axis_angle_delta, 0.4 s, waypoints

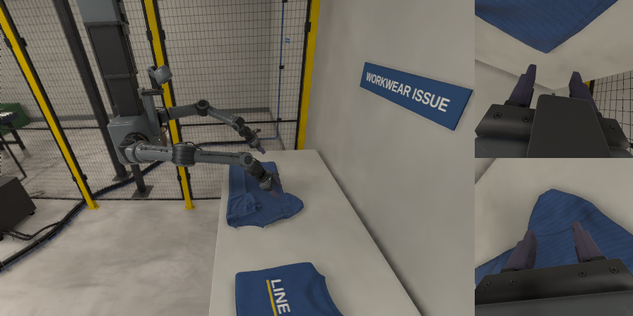R 772 -336 941, 64 5 -77, -33 -88 -34, 56. L 780 185 910, 60 1 -80, -22 96 -15, 55. Base. Camera 502 -1300 1713, 5 87 -49, 100 -9 -5

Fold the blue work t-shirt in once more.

right position: 2.1 0.5 0.3; rotation: -0.83 -0.23 0.51 16.4; gripper: 5.6
left position: 2.4 -0.5 0.8; rotation: 0.43 -0.43 -0.80 13.7; gripper: 6.1
base: 0.0 0.0 0.0
